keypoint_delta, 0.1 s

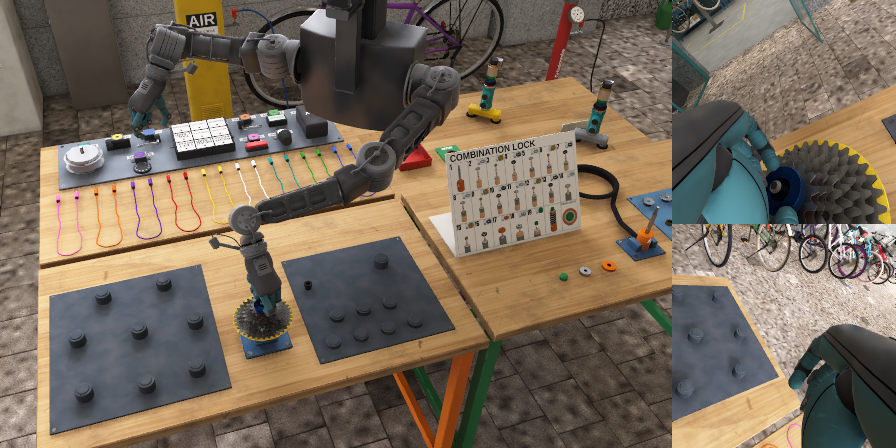R -458 921 1428, 0 100 1, -60 1 -80, 38, tips 15 11 114, 15 83 114, 6 44 74, -10 40 66. L -160 1185 1063, -1 100 -1, -51 1 86, 21, tips 15 -22 106, 17 -71 106, 6 -44 72, -10 -40 64. Base. Camera 1303, 1 65 76, 100 -2 0

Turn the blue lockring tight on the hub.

R501500500502500504497500496t500500500i500500500m500500500r500500499 L501500498509500488491500513t502490498i501508498m500500497r500500497 B500500500
